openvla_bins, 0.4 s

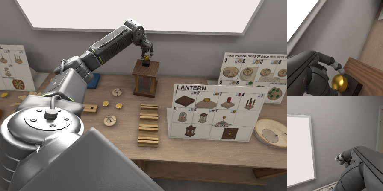R 452 -137 60, -31 -17 94, 73 -68 12, 81, tips 13 -10 103, 18 89 104, 3 89 105, -11 90 102, -24 88 86. L 17 -217 740, -3 63 78, -56 63 -54, 12, tips -2 -22 105, 28 -54 106, 5 -38 58, -8 -35 52, -18 -33 47. Base. Head 39 51. Camera 706, 0 -63 -78

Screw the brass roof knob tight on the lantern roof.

128 128 128 128 128 128 255 128 128 128 128 128 128 128 128 128 128 128 128 128 128 128 128 128 128 128 128 128 54 140 128 127 118 129 127 128 128 128 128 128 128 128 128 128 128 128 128 128 128
